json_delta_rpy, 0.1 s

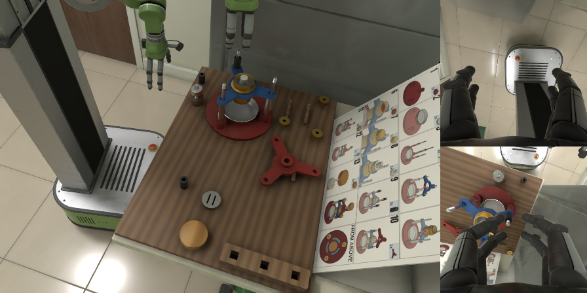R 476 -75 1052, 1 1 -100, -11 99 1, 27, tips 18 -22 146, 18 22 146, -18 21 146, -18 -21 146. L 208 161 696, 0 0 -100, 0 -100 0, 126, tips 18 74 147, 18 -74 147, -18 -74 147, -18 74 147. Base. Camera 483 -732 1526, -2 58 -81, 99 11 6

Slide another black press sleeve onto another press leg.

{"right": {"position": {"x": -14.7, "y": 7.1, "z": -11.7}, "rotation": {"roll": 0.1, "pitch": 0.4, "yaw": 1.1}}}
